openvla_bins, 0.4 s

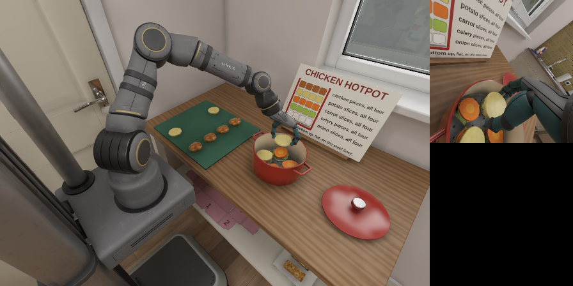R 235 -16 754, 4 74 67, 88 29 -38, 52, tips 13 8 105, 18 73 106, 3 72 106. Base. Camera 625, -4 -74 -67

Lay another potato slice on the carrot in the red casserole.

132 135 142 128 128 128 117 128 128 128 128 128 128 128 128 128 128 128 128
